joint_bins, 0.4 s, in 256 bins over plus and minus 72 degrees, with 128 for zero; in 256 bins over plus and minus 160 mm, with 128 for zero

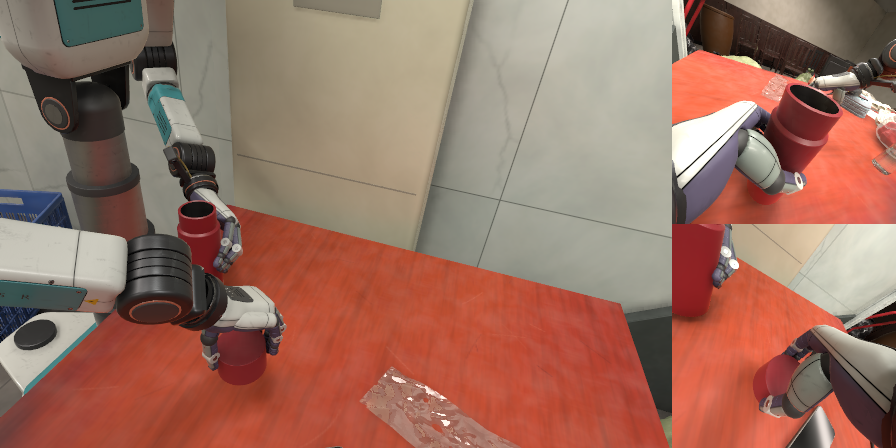R joints 25 58 -62 100 74 -32 -35, 384 -199 94, 0 1 -100, 48 88 1, 59, tips 18 5 124, 21 79 123, 4 81 123, -13 75 119, -27 71 107. L joints -25 21 -37 106 19 -7 49, 236 -60 105, 6 -86 -51, -100 -7 0, 58, tips 15 -7 123, 21 -80 123, 4 -81 123, -12 -82 119, -28 -76 107. Torso joints 440. Camera 598 -579 594, -20 81 -55, 95 30 9

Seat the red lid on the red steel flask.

141 129 128 134 155 100 89 122 127 127 128 128 128 128 128 128 128 128 128 128 128 128 128 128 123 137 126 128 128 129 119 128 128 128 128 128 128 128 128 128 128 128 128 128 128 128 128
